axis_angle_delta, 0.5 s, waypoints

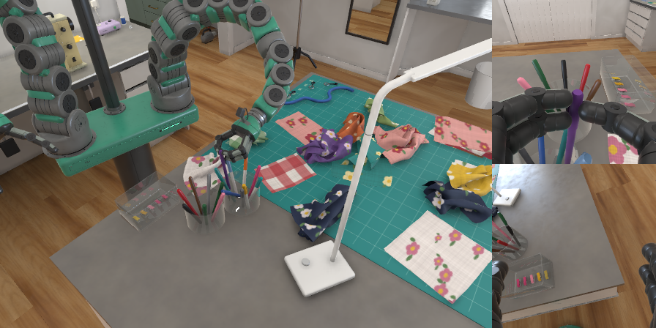R 444 -359 283, 72 22 -66, 5 -96 -27, 126, tips 0 -75 146, 12 74 147, -12 74 147. L 598 92 176, 16 -93 -32, -99 -14 -9, 5, tips 0 13 130, 12 -9 130, -12 -9 131. Camera 1234 -307 827, -59 45 -67, 62 79 -1

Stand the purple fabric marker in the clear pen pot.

left position: 0.4 0.2 -4.0; rotation: 0.95 0.11 0.29 0.4; gripper: 0.0; thumb: 0.0 -0.3 -0.2; index: 0.0 0.2 -0.1; middle: 0.0 0.3 -0.1
